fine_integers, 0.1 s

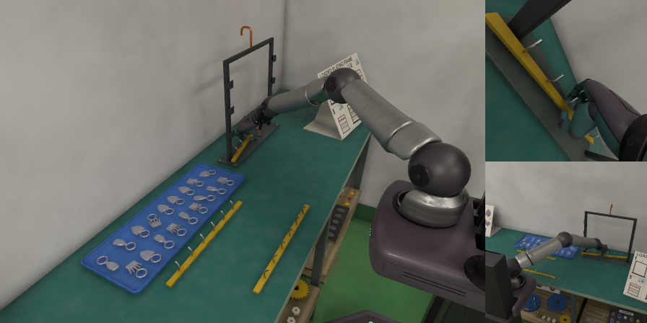R 724 -412 800, 7 -42 -90, 98 18 0, 4, tips 18 33 107, 18 59 108, 7 44 66, -10 40 59, -21 40 53. Base. Camera 147 719 1496, 40 -74 -54, -89 -46 -1
72358,-41245,80029,17747,21359,-4013,392,1837,3267,10664,1816,5928,10789,654,4390,6576,-951,4031,5861,-2111,3969,5294,0,0,0

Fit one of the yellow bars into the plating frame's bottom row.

71833,-39516,81214,17746,21356,-4021,0,1837,4167,10164,2016,5028,10289,654,4390,6276,-953,4132,5632,-2099,4040,5228,-16,21,2
